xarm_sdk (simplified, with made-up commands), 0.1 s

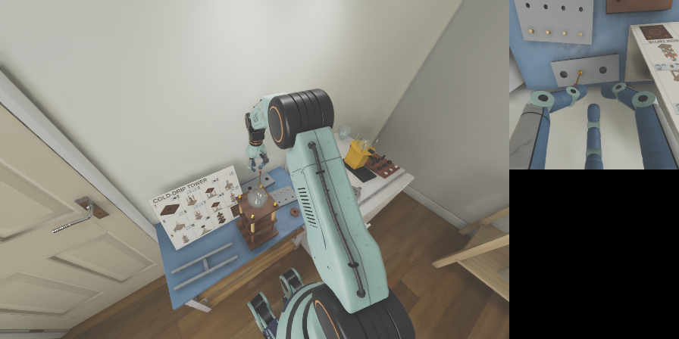R 538 -153 208, -1 0 -100, 57 82 -1, 23, tips 0 -20 147, 17 10 146, -17 9 146. Base. Camera 44 167 811, 58 -37 -73, -54 -84 0
arm.set_servo_cartesian([538.1, -153.3, 207.5, -179.7, -0.6, 145.4])
arm.set_gripper_position(139)
arm.move_thumb(0.0, -19.9, 146.7)
arm.move_index(16.9, 9.5, 146.2)
arm.move_middle(-17.2, 9.4, 146.3)
base.move(0.0, 0.0, 0.0)

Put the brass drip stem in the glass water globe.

arm.set_servo_cartesian([557.3, -186.8, 174.5, -179.7, -0.1, 144.9])
arm.set_gripper_position(142)
arm.move_index(17.2, 9.8, 146.3)
arm.move_middle(-17.3, 9.5, 146.2)
base.move(-0.1, 0.2, 0.0)
